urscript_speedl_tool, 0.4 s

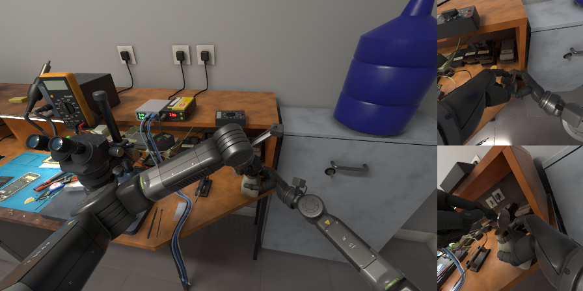R 96 484 489, -92 29 28, 24 -15 96, 50, tips 23 14 124, 25 76 125, 4 82 125, -12 80 121, -27 76 109. L 111 408 417, 44 90 -8, 10 -14 -98, 0, tips 32 -78 94, 29 -108 122, 5 -40 64, -10 -37 59, -22 -37 55. Camera 543, -2 56 83, 100 3 0

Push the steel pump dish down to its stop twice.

speedl(in_tool([0.007, 0.003, -0.002, 0.00, 0.00, 0.00]), a=5) # right
rq_move(160) # right
set_thumb([0.000, 0.000, 0.000]) # right
set_index([0.000, 0.000, 0.000]) # right
set_middle([0.000, 0.000, 0.000]) # right
set_ring([0.000, 0.000, 0.000]) # right
set_little([0.000, 0.000, 0.000]) # right
speedl(in_tool([-0.027, -0.018, -0.022, -0.32, -0.65, 0.07]), a=5) # left
rq_move(255) # left
set_thumb([0.000, 0.000, 0.000]) # left
set_index([0.000, -0.005, -0.003]) # left
set_middle([0.000, 0.000, 0.000]) # left
set_ring([0.000, 0.000, 0.000]) # left
set_little([0.000, 0.000, 0.000]) # left
